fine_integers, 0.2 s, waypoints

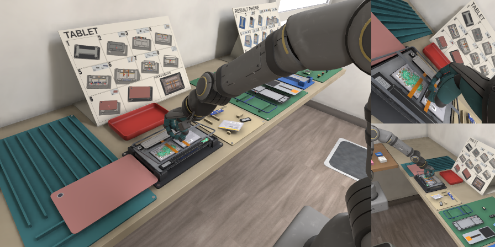R 512 3 893, 0 0 -100, 100 0 0, 0, tips 15 31 89, 16 46 92, 6 37 58. Base. Camera 127 355 1303, 58 -59 -57, -69 -72 4
51217,338,89281,22198,22229,3,0,1490,3134,8938,1623,4577,9176,551,3684,5844,0,0,0

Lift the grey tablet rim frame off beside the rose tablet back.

51184,342,89547,22199,22223,3,0,1538,3284,8839,1639,4408,9103,551,3684,5745,2,-8,0
